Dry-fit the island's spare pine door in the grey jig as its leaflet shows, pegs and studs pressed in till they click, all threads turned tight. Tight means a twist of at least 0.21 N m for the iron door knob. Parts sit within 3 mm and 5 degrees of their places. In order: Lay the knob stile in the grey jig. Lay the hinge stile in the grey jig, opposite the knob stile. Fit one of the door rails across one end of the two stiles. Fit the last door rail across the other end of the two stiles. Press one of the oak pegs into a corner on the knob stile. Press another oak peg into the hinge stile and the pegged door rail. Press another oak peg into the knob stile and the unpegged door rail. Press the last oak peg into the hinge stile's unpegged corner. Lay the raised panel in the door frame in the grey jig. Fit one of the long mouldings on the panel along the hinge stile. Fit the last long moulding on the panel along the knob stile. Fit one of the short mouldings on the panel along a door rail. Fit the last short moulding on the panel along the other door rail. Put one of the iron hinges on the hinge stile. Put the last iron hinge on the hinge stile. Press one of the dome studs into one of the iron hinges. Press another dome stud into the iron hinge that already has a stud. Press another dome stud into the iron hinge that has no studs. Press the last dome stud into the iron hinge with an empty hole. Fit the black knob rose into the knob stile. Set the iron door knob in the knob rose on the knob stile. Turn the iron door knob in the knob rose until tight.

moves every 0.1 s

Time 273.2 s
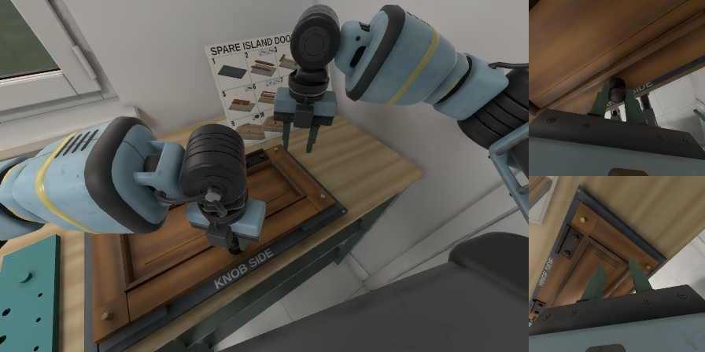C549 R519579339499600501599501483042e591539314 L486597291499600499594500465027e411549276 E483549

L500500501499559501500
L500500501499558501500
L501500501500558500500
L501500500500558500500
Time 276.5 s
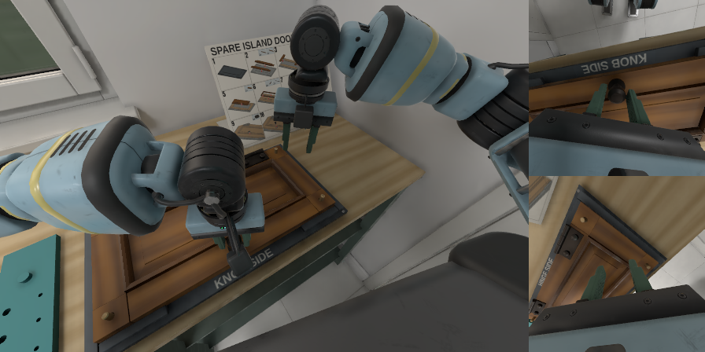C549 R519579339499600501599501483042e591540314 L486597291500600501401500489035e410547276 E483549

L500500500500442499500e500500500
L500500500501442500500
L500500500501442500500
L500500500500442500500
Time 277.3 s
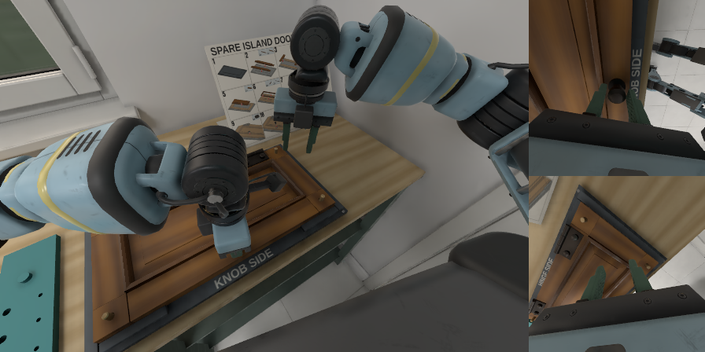C549 R519579339499600501599501483042e591540314 L486597291499600500525501403035e411548276 E483549

L500500500501442499500
L500500500500442500500
L500500500500442500500
L500500500500442500500
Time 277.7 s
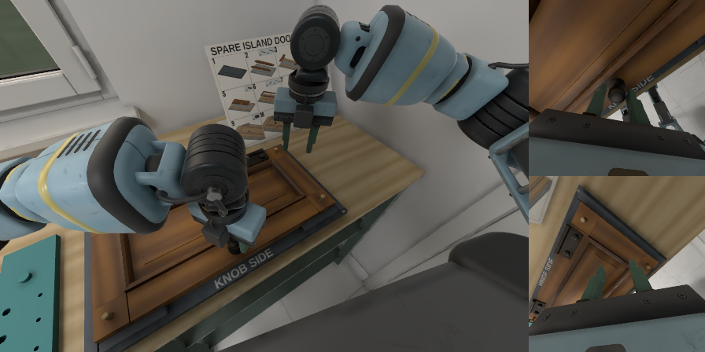C549 R519579339499600501599501483042e591539314 L486597291499600499594500466035e411549276 E483549

L500500500501442500500
L500500500501442500500
L500500500500442500500e500499500
L500500500500442500500
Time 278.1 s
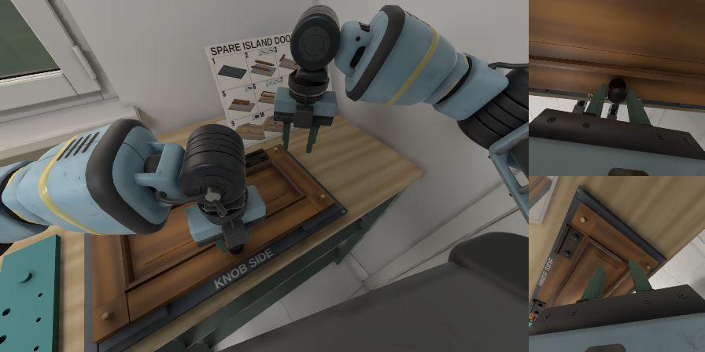C549 R519579339499600501599501483042e591539314 L486597291500600499587501549035e411550276 E483549

L500500500501442500500
L500500500501442500500
L500500500500449500464
L500500500500470500500
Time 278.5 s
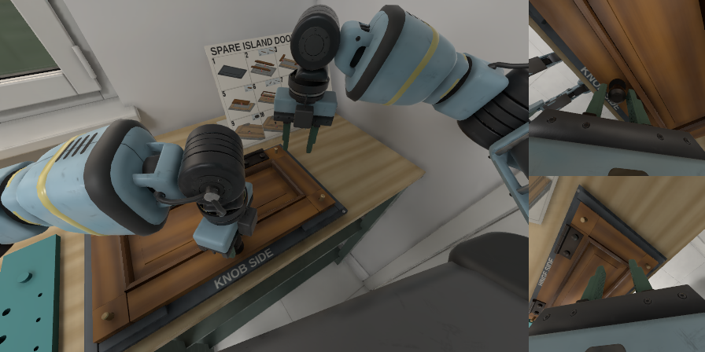C549 R519579339499600501599501483042e591539314 L486597291500600499523501597030e411552276 E483549

hold
hold
L500500500500507500500
L500500500500529500500
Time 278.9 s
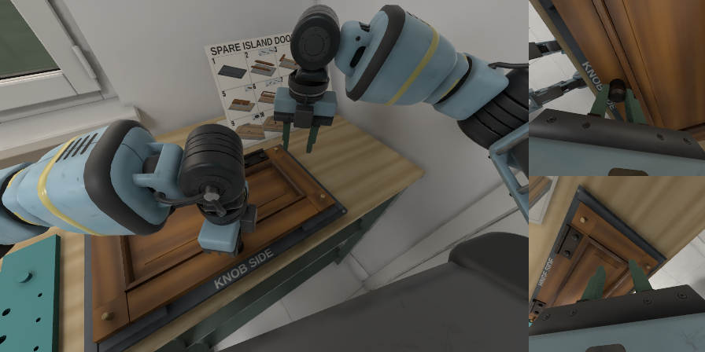C549 R519579339499600501599501483042e591539314 L486597291500600499515501599027e411552276 E483549

L500501500500549500500
L500500500499557500500
L500500500499558500500
L500500500499558500500
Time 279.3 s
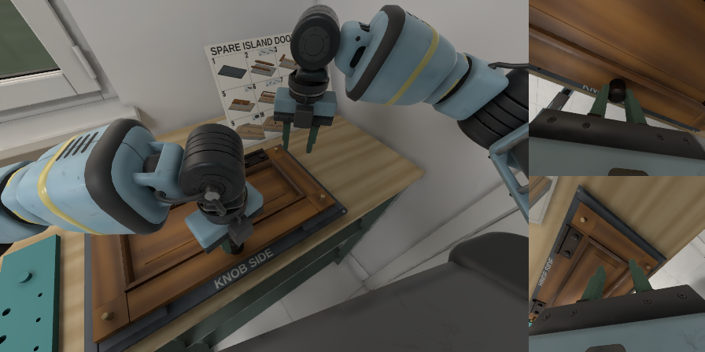C549 R519579339499600501599501483042e591539314 L486597291500600499582500558027e411551276 E483549

L500500500500558501500
L500500500500558501500
L500500500499558501500
L500500500499558501500e501494501
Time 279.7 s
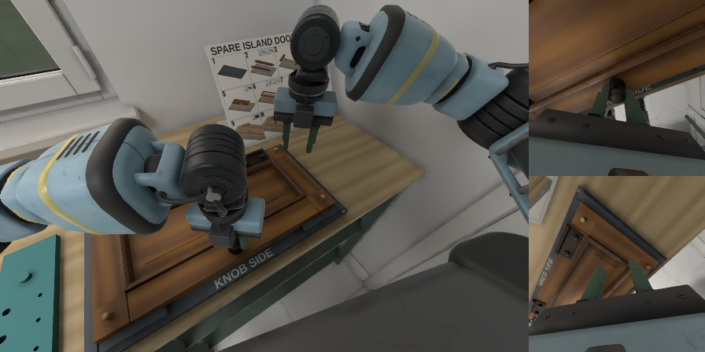C549 R519579339499600501599501483042e591539314 L486597291500600499599500486027e411550276 E483549

L500500500500558500500
L500500500500559500500
L500500500500558500500
L500500500499558501500
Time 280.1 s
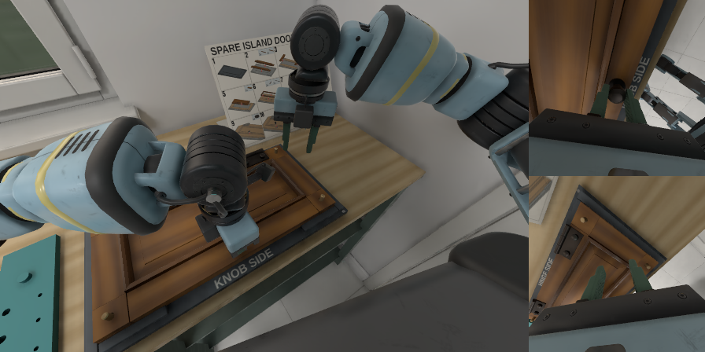C549 R519579339499600501599501483042e591539314 L486597291499600500545501410027e411548276 E483549

L500500500499558501500
L500500500499558500500
L500500500499558500500
L500500500499559500500
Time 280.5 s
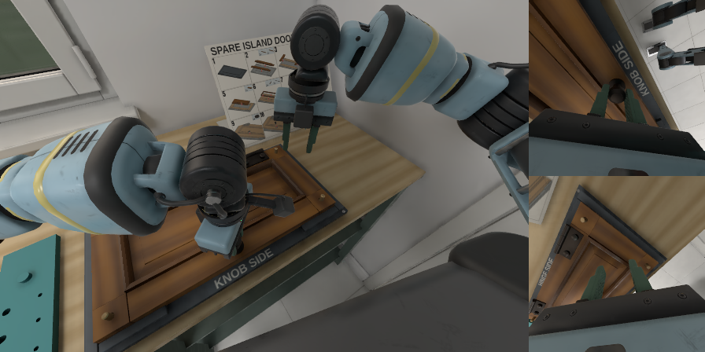C549 R519579339499600501599501483042e591539314 L486597291499600501471501404027e411548276 E483549

L500500500499559500500e500495500
L500500500499558501500
L500500500499558501500
L500500500499558501500
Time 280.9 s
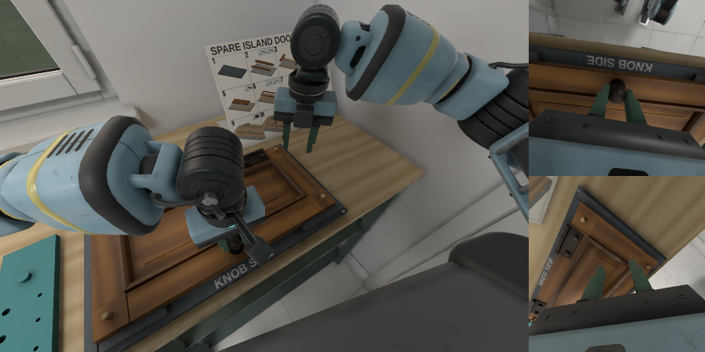C549 R519578339499600501599501483042e591539314 L486597291501600501405501470027e410547276 E483549

L500500500499558501500
L500500500500558501500
L500500500500558501500
L500500500500559501500
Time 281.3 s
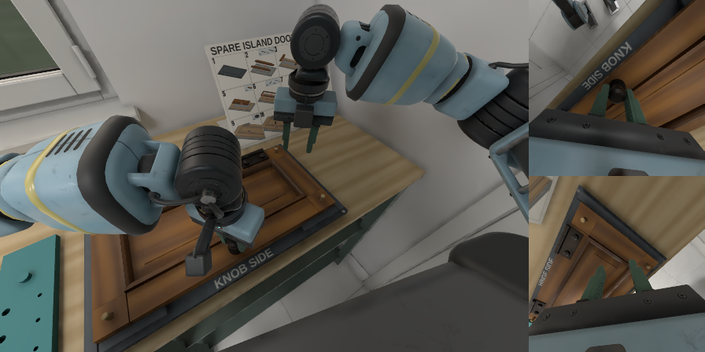C549 R519578339499600501599501483042e591539314 L486597291502600501410501543027e409547276 E483549

L500500500500551501500
L500500500500530501500
hold
hold
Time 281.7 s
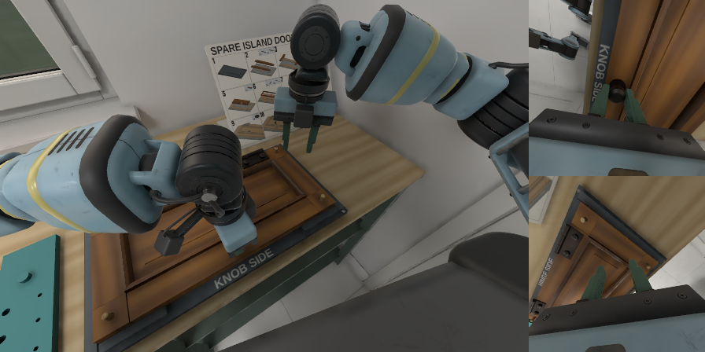C549 R519578339499600501599501483042e591539314 L486597291502600499449501586027e410547276 E483549

L500500500501500501510
L500500500501500501508
L500500500500500500500
hold
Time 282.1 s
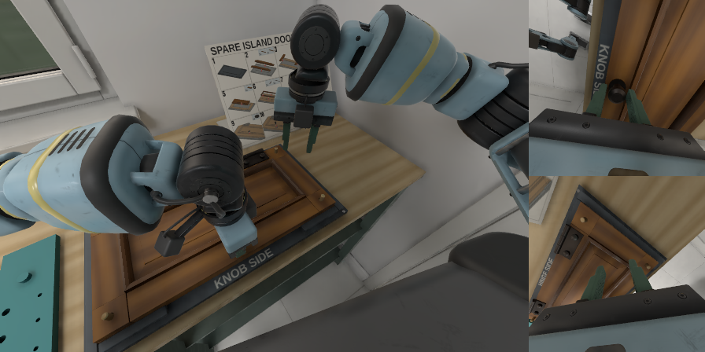C549 R519578339499600501599501483042e591539314 L486597291501600500449501586035e410547276 E483549

L500500500500499500500
L500500500500483500500e500496500
L500500500500460501500
L500500500501446501500
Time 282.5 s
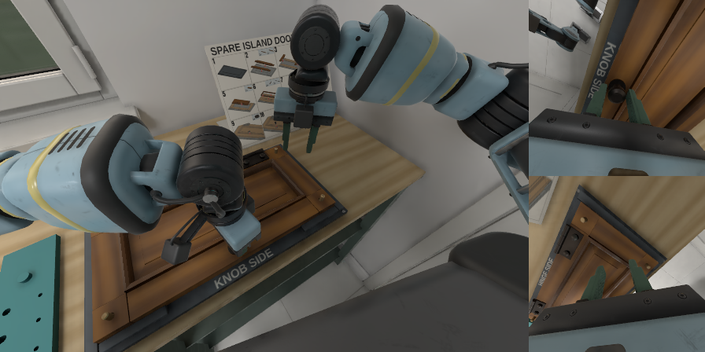C549 R519579339499600501599501483042e591539315 L486597291500600500427500569035e410546276 E483549

L501500500501442500500
L500500500501442499500
L500500500500442499500
L500500500500442500500
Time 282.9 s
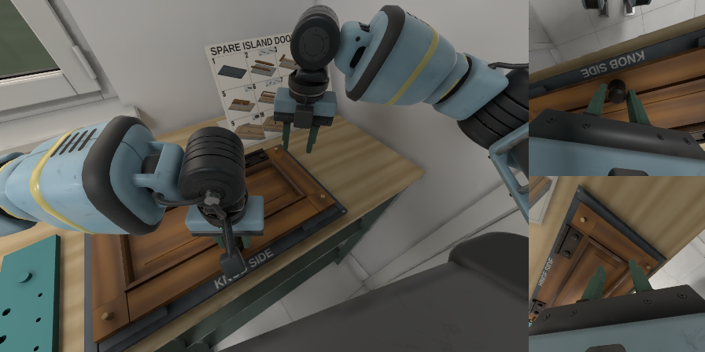C549 R519579339499600501599501483042e591539314 L486597291500600501401500489035e410547276 E483549

L500500500500442500500
L500500500501441500500
L499500500501441500500e500499500
L500500500501442500500
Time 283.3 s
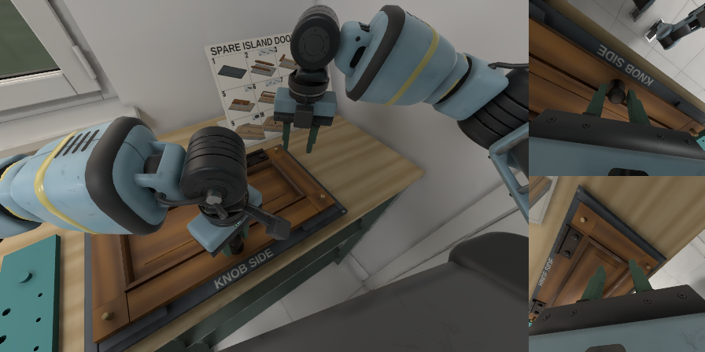C549 R519579339499600501599501483042e591539314 L486597291499600500444500417035e411547276 E483549

L500500501501442499500
L500500500500442499500
L500500500500442500500
L500500500501442500500
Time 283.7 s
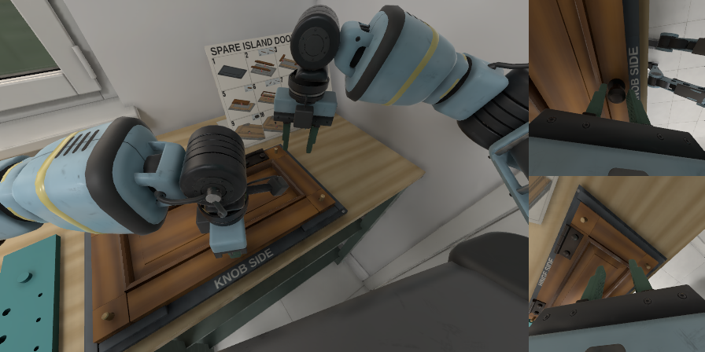C549 R519579339499600501599501483042e591539314 L486597291499600500526500403035e411549276 E483549

L500500500501442500500e500499500
L500500500500442500500
L500500500500442500500
L501500500501442500500
